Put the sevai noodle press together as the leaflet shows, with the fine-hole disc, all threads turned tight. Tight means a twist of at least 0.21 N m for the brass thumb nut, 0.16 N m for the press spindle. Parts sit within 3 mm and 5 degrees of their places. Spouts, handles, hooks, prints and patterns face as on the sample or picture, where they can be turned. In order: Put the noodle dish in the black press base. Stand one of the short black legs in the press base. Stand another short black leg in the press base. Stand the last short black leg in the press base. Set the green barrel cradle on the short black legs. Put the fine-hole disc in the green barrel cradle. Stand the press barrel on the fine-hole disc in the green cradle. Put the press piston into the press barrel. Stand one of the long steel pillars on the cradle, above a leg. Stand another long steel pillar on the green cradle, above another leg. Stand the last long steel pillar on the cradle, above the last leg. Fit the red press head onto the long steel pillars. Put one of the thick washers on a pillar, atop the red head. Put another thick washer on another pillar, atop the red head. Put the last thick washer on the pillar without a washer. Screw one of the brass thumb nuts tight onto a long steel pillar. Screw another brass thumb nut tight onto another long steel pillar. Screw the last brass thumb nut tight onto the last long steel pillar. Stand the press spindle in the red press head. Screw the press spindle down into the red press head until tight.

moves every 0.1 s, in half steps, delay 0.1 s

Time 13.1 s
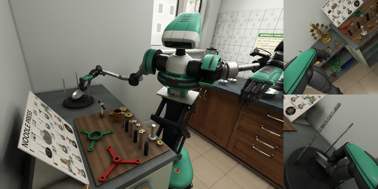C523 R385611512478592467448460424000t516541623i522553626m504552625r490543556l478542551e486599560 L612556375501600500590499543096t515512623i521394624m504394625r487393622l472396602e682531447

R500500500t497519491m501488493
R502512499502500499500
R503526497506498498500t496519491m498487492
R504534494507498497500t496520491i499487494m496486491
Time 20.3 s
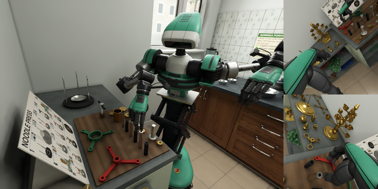C523 R507599376499600500474500403032t515523625i524570625m506570626r490540566l478539559e477581470 L612556375501600500590499543096t515512623i521394624m504394625r487393622l472396602e682531447

R535556474500498500500e522512491
R513556490
R502542499
R499522503
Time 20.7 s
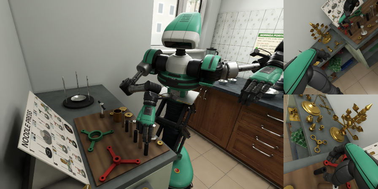C523 R511609372499600501475500403032t515523625i524570625m506570626r490540566l478539559e481584469 L612556375501600500590499543096t515512623i521394624m504394625r487393622l472396602e682531447

hold
hold
hold
R496516502
R492532501502500499500t500506500i500497500m500497500
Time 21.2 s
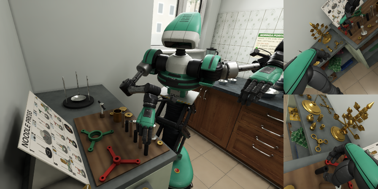C523 R511610373499600500475500403032t515523625i524570625m506570626r490540566l478539559e481585470 L612556375501600500590499543096t515512623i521394624m504394625r487393622l472396602e682531447

R493542503t500511500i500491500m500491500
R496538502t500507500i500488500m500488500
R500526500t500506500i499494500m500494500
R500510500t500503499i499497499m500498499
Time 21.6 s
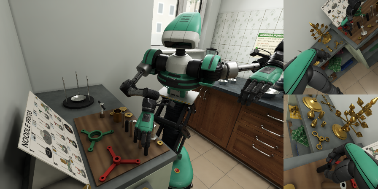C523 R510618373499600501475501403015t515531625i524561626m506561626r490540566l478539559e481588472 L612556375501600500590499543096t515512623i521394624m504394625r487393622l472396602e682531447

Rt501507498m500499499
Rt501510497i499497499m500496498r500500497l500500498
Rt501512496i499495498m500495497l501500497
Rm500495498r500500497
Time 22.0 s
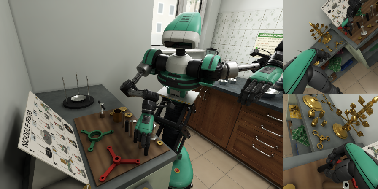C523 R510618373499600501475501403013t515533624i523561625m506561625r490540564l478539558e481588472 L612556375501600500590499543096t515512623i521394624m504394625r487393622l472396602e682531447

Ri499494498m500495498r500500497l501501498
R500494500t501509498r500500497l501501498
R500488500t500507498i500495499m500496499r500500497l500500498
R500470500r500500497l500500498
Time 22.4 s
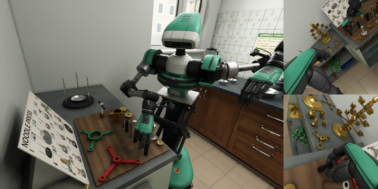C523 R510618373499600501475501403013t515533624i523561625m506561625r490540561l479540555e481587472 L612556375501600500590499543096t515512623i521394624m504394625r487393622l472396602e682531447

R500446500l500500498
R500416500t501508498r500501498l500501498
R500394500t501509498e494454472
R499382503t501510497m499495498l500501499e494446470
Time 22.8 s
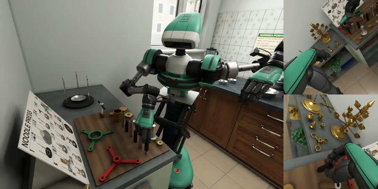C523 R510606373500600501475501403013t515533624i524561625m506561625r491540558l479540552e480582468 L612556375501600500590499543096t515512623i521394624m504394625r487393622l472396602e682531447

R494382507500502500500t501511497i499495499r499501499l500501499e493446475
R476396519500506500500e477444488
R451412538500510500500i498494498e445436515
R426434556501514502500r500501499e429444537
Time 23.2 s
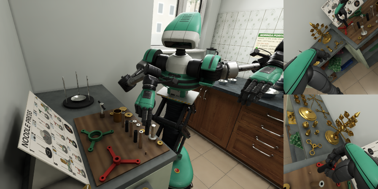C523 R507584375500600501472500404012t515534624i524561626m506561625r490541557l478542551e475571466 L612556375501600500590499543096t515512623i521394624m504394625r487393622l472396602e682531447

R413450566502518499500e433468551
R406466569502520499500e442490558
R404472570500520500500
R404476570500518500500
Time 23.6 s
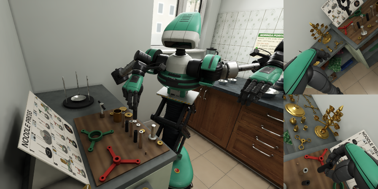C523 R490574388500600501461500408012t515534624i523561625m506560625r490542556l478542551e463567477 L612556375501600500590499543096t515512623i521394624m504394625r487393622l472396602e682531447

R404478572502518499500
R404478572502520499500
R404478572503520501500
R406478571503520501500
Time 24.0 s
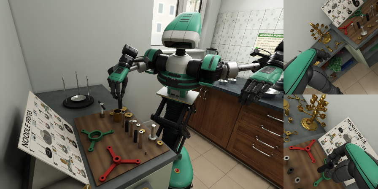C523 R471570402500600500449500414012t515534624i523561625m506560625r490542556l478542551e455567491 L612556375501600500590499543096t515512623i521394624m504394625r487393622l472396602e682531447

R406476569501520502500e469486570
R406476569500518500500e473484573
R406476571500518500500
R406476571500518500500
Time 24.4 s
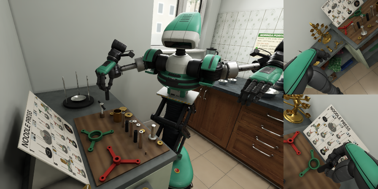C523 R453565416500600501438501421012t515534624i523561625m506560625r490542556l478542551e449564505 L612556375501600500590499543096t515512623i521394624m504394625r487393622l472396602e682531447

R406476571500520500500
R406476569503520501500t500510497r500501499
R406478569503520501500
R406476569500520500500
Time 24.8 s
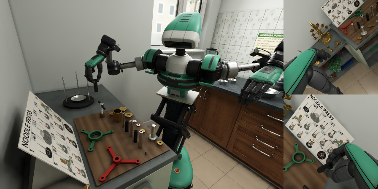C523 R434561431500600501428501430012t515534624i523561625m506560625r490543556l478542551e447561518 L612556375501600500590499543096t515512623i521394624m504394625r487393622l472396602e682531448

R406476571500520500500
R406476571500518500500
R406476571501518502500e499476544
R406476569501520502500e500474541
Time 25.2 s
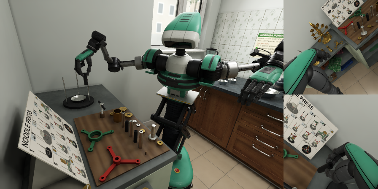C523 R415556445501600501420501440012t514534624i523561625m506560625r490543556l478542551e447558527 L612556375501600500590499543096t515512623i521394624m504394625r487393622l472396602e682531448

R406476569501520502500e501476532
R406476571500520500500e502486519
R406476571500520500500e500484511
R406476571500520500500e500484504
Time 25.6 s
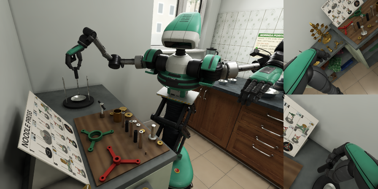C523 R399552458501600501413501450012t514534624i523561625m506560625r490543556l478542551e447554531 L612556375501600500590499543096t515512623i521394624m504394625r487393622l472396602e682531447

R406476569501518502500
R407478568501518502500
R406480569501520502500
R411490567501520502500
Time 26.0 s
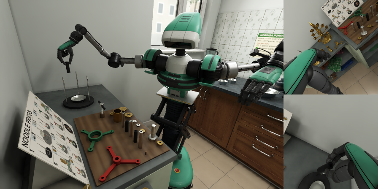C523 R378548474501600501407502463012t514534624i523561625m506560625r490543556l478542551e446550529 L612556375501600500590499543096t515512623i521394624m504394625r487393622l472396602e682531447

R420502558501516502500
R442518542501512502500
R469534520
R491534504
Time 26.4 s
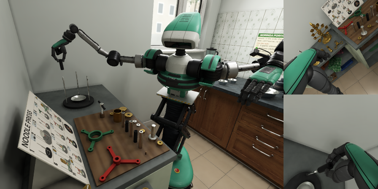C523 R364549485502600501404502473012t514534624i523561625m506560625r490543556l478542551e446548528 L612556375501600500590499543096t515512623i521394624m504394625r487393622l472396602e682531447

hold
hold
hold
R502498499
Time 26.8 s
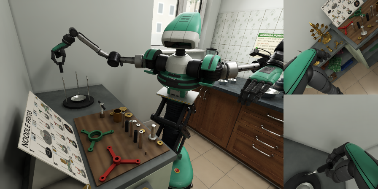C523 R363553485501600501404501473012t514534624i523561625m506560625r490543556l478542551e446549529 L612556375501600500590499543096t515512623i521394624m504394625r487393622l472396602e682531447

R502502499
R500516500
R501530502
R501534502498500501500
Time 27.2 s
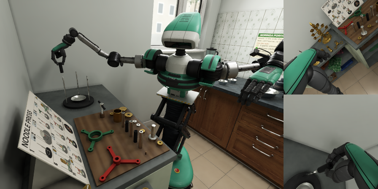C523 R363555485501600501404501473012t514534624i523561625m506560625r490543556l478542551e447551531 L612556375501600500590499543096t515512623i521394624m504394625r487393622l472396602e682531447

R501528502
R500518500
R500512500t499510497i500494498
R500506500
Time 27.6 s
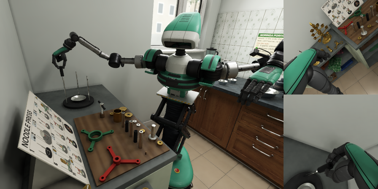C523 R363560485500600500404500473012t514534624i523561625m506560625r490543556l478542551e447553534 L612556375501600500590499543096t515512623i521394624m504394625r487393622l472396602e682531447

R500506500
R500506500
R500508500
hold
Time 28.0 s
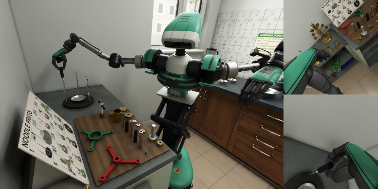C523 R363562485500600500404500473012t513534624i524560625m506561626r490543556l478542551e448553535 L612556375501600500590499543096t515512623i521394624m504394625r487393622l472396602e682531447

R503502501t502510497m500494497
hold
hold
R500498500
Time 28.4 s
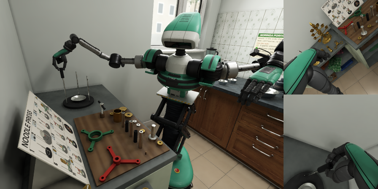C523 R363563485500600500404500474012t514533624i524560625m506560625r490543556l478542551e448553535 L612556375501600500590499543096t515512623i521394624m504394625r487393622l472396602e682531447

R500510500497500499500
R501532502495500498500
R502554504488500497500e513506546
R501568506478500494500e517500560
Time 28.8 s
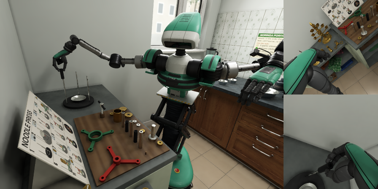C523 R363567485501600498404501473012t514533624i524560625m506560625r490543556l478542551e449554539 L612556375501600500590499543096t515512623i521394624m504394625r487393622l472396602e682531447

R501572506470500491500e521492563
R501572506467500490500
R500570504467500490500
R500570504467500490500
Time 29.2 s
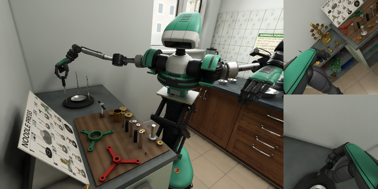C523 R363581486506598479404500474012t514533624i524560625m506560625r490543556l478542551e453552551 L612555375501600500590499543096t515512623i521394624m504394625r487393622l472396602e682531448

R500574504473500492500
R499582503480500493500
R499592503488500497500t503511497m500496499
R500596500
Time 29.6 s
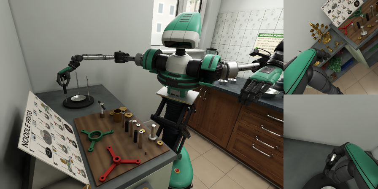C523 R363594486510593464404500473012t513533624i524560625m506560624r490543556l478542551e454549554 L612556375501600500590499543096t515512623i521394624m504394625r487393622l472396602e682531448

R502586499
R501566497
R501542497t501505498i499497499m500498499
R502522499t500499500i500499500m500499500
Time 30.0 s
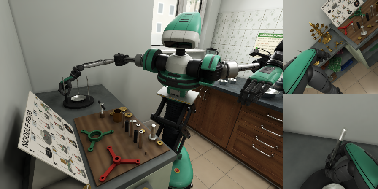C523 R363611486510592462404500473012t514533624i524561625m506560625r490543556l478542551e454554553 L612556375501600500590499543096t515512623i521394624m504394625r487393622l472396602e682531447

R502508499i500501500m500501500
Rt500499500i500502500m500502500
Rt500498500i500503500m500503500
Rt500497500i500503500m500503500
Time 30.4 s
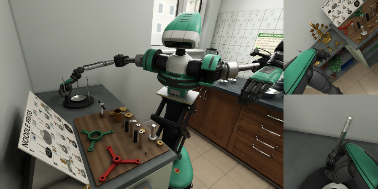C523 R363614486510592462404500473017t514531624i524563625m506563625r490543556l478542551e454556553 L612556375501600500590499543096t515512623i521394624m504394625r487393622l472396602e682531448

Rt501494500i500505500m500506500r500499504l500499501
Rr500499503l501498505
Ri499503500m501503500r500498507l500499504
R498496501t501498500i499502500m501502500r500499504l500499503
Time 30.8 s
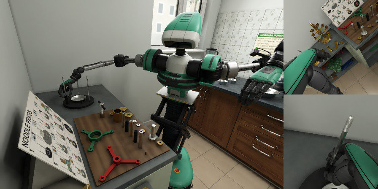C523 R363614486510592462404500473027t514526624i524568625m506568625r490542559l479540554e454556553 L612556375501600500590499543096t515512623i521394624m504394625r487393622l472396602e682531448

R499478503t501498500i500502500m500502500l500500502
R498452505i500502500r500500502
R498418505l500500502
R499396503r500500502
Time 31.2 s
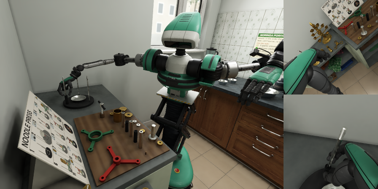C523 R363606487510592462404500474031t515524624i524570625m506570625r490541564l478540557e454552554 L612556375501600500590499543096t515512623i521394624m504394625r487393622l472396602e682531448

R503382501r500500502l500500502
R503380501
R500380500l501500501
R500386500
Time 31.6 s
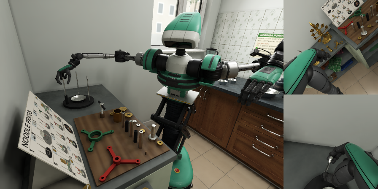C523 R363582487510592461404500474032t515524624i524570625m506570625r490541565l478540559e454547554 L612556375501600500590499543096t515512623i521394624m504394625r487393622l472396602e682531448

R507404495l501499501
R519426488502496499500
R547458467504490500500
R574484449507486501500
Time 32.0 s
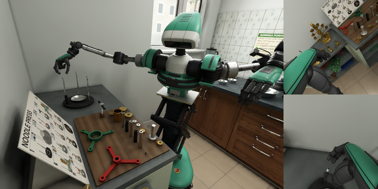C523 R367567484512592462404500471032t515524624i524570625m506570625r490541566l479539560e453550551 L612556375501600500590499543096t515512623i521394624m504394625r487393622l472396602e682531448

R592506436508484503500e523438544
R600516433508482503500e521444533
R600522433508480503500
R599526431508480503500
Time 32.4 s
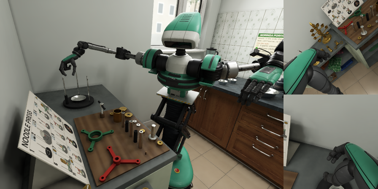C523 R386569471513594470408500460032t515524624i524570625m506570625r490541566l479539560e457540558 L612556375501600500590499543096t515512623i521394624m504394625r487393622l472396602e682531447

R599526431506482504500
R600524433505482502500
R600522433508480503500
R599522431508480503500
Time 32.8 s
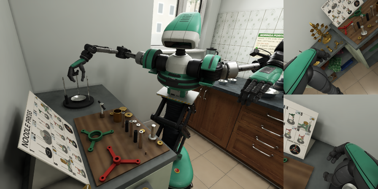C523 R405574458514596476414500449032t515524624i524570625m506570625r490541566l479539560e456541557 L612556375501600500590499543096t515512623i521394624m504394625r487393622l472396602e682531447

R597524432506482504500
R597524432506482504500
R598522434506482504500
R598522434507480506500
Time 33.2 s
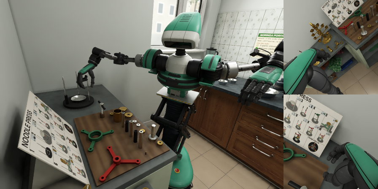C523 R425579444514598483421500438032t515524624i524570625m506570625r490541566l479539560e452556548 L612556375501600500590499543096t515512623i521394624m504394625r487393622l472396602e682531447

R598522434507482506500
R599522431507482506500
R599522431507482506500
R597522432505480507500
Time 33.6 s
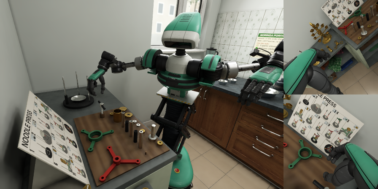C523 R444584430511599490430501429032t515524624i524570625m506570625r490541566l479539560e450569532 L612556375501600500590499543096t515512623i521394624m504394625r487393622l472396602e682531447

R598524434505482507500
R600524433505482507500
R600524433505482507500
R600522433505482507500
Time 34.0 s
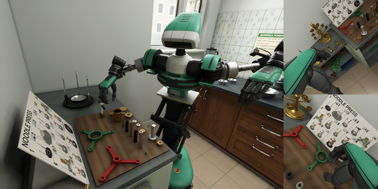C523 R464589417508600495440500420032t515524624i524570625m506570625r490541566l479539560e452576513 L612556375501600500590499543096t515512623i521394624m504394625r487393622l472396602e682531447

R598522434505482507500
R598524434505482507500e530512413
R597530437503482507500e532510419
R593540438503482507500e538512427
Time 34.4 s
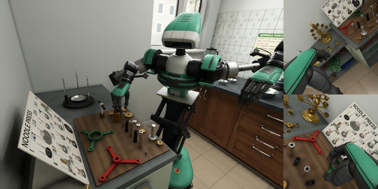C523 R483594403503600499450501413032t515524624i524570625m506570625r490541566l479539560e458579495 L612556375501600500590499543096t515512623i521394624m504394625r487393622l472396602e682531448

R583558445502484506500e538520442
R567568454502488504500
R541570474501492502500
R516556491
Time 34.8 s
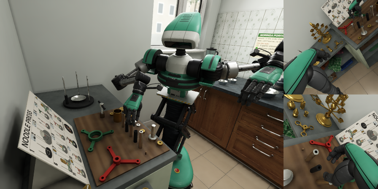C523 R497606394499600502458501409032t515524624i524570625m506570625r490541566l479539560e465583486 L612556375501600500590499543096t515512623i521394624m504394625r487393622l472396602e682531447

R500534500
hold
hold
hold
